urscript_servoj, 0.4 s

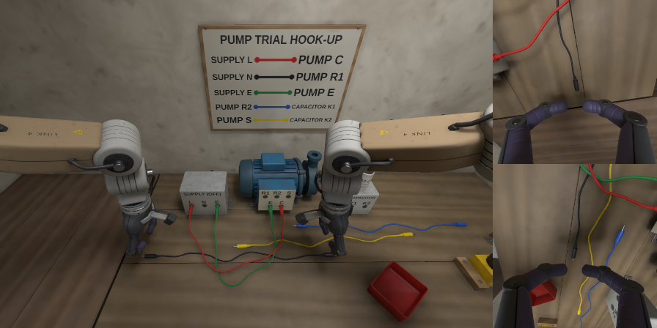R joints 98 15 -116 88 -74 4 155, 415 -214 872, 2 -15 -99, 99 13 0, 20, tips 0 -19 130, 0 18 131. L joints 99 22 -117 91 -73 2 150, 415 259 872, 2 14 -99, -99 14 0, 20, tips 0 19 130, 0 -18 130. Torso joints 512. Base. Head 0 40. Camera 104 0 1393, 76 0 -65, 0 -100 0
servoj([1.7148, 0.2594, -2.0255, 1.5362, -1.2850, 0.0690, 2.7007]) # right
rq_move(215) # right
set_thumb([0.000, -0.019, 0.130]) # right
set_index([0.000, 0.018, 0.131]) # right
servoj([1.7288, 0.3919, -2.0450, 1.5961, -1.2713, 0.0420, 2.6216]) # left
rq_move(215) # left
set_thumb([0.000, 0.019, 0.130]) # left
set_index([0.000, -0.018, 0.130]) # left
set_torso([0.512])
set_base([0.000, 0.000, 0.0000])
set_head([-0.0015, 0.6994])

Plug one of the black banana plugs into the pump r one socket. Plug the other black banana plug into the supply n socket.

servoj([1.6252, 0.2699, -2.0861, 1.4669, -1.2058, 0.0225, 2.7661]) # right
rq_move(216) # right
set_index([0.000, 0.017, 0.131]) # right
servoj([1.6359, 0.3764, -2.1011, 1.5056, -1.1921, 0.0115, 2.6951]) # left
set_index([0.000, -0.017, 0.130]) # left
set_base([0.000, 0.000, -0.0001])
